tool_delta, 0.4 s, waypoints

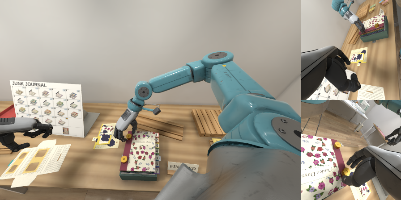R -100 435 269, 0 100 0, -79 1 -61, 34, tips 15 22 124, 24 71 125, 6 72 125. L -399 358 194, 0 100 0, -73 0 -69, 20, tips 17 -22 106, 17 -71 108, 6 -43 74. Base. Head -43 40. Camera 561, 0 64 76, 100 0 0

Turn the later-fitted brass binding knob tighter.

R513511473500500452499t500500500i500500500m500500500 L500500500500500500501t500500500i500500500m500500500 B500500500 E500500
